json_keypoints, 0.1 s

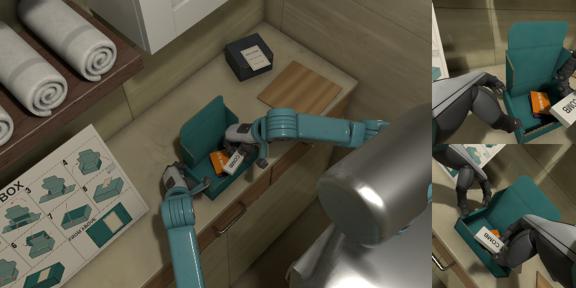R 465 -97 959, 0 0 -100, 98 19 0, 25, tips 15 25 124, 21 64 126, 4 65 125. L 513 30 929, 0 -63 -78, -100 -4 3, 70, tips 17 -4 124, 23 -88 125, 4 -90 125. Base. Camera 30 366 2010, 40 -35 -84, -71 -71 -4
{"right": {"points": [465.3, -97.0, 1078.5, 442.7, -101.5, 958.6, 487.0, -92.8, 958.5], "thumb": [15.0, 24.5, 124.5], "index": [20.8, 64.4, 125.5], "middle": [4.3, 65.0, 125.4]}, "left": {"points": [512.8, 104.8, 1022.9, 467.9, 27.7, 930.8, 558.1, 31.3, 928.0], "thumb": [17.2, -3.7, 124.2], "index": [23.4, -88.1, 125.3], "middle": [3.8, -90.0, 125.3]}, "base": [0.0, 0.0, 0.000]}

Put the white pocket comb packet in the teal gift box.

{"right": {"points": [496.8, -72.6, 1068.5, 481.9, -75.0, 948.5, 511.6, -69.2, 948.5], "thumb": [16.0, 35.1, 121.5], "index": [20.4, 57.3, 123.6], "middle": [4.4, 61.3, 124.3]}, "left": {"points": [511.8, 101.2, 1009.6, 465.4, 25.5, 917.2, 555.2, 29.4, 912.7], "thumb": [15.0, -5.2, 124.3], "index": [20.6, -89.8, 125.3], "middle": [3.8, -90.2, 125.3]}}
